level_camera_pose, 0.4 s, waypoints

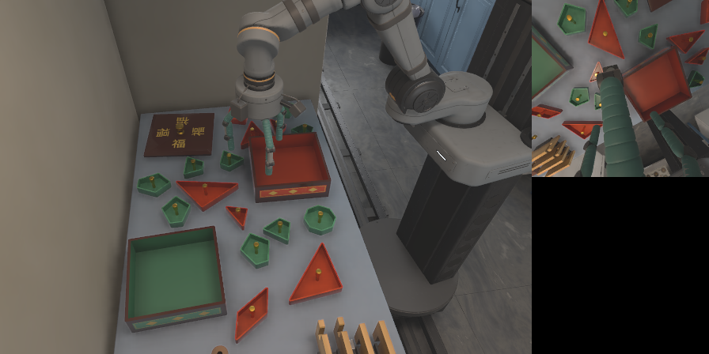R -15 662 708, -1 100 0, -30 0 95, 125. Base. Camera 856, 0 73 69, 100 0 0
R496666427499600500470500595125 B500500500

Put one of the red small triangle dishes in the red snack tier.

R500672451500600500486500599074
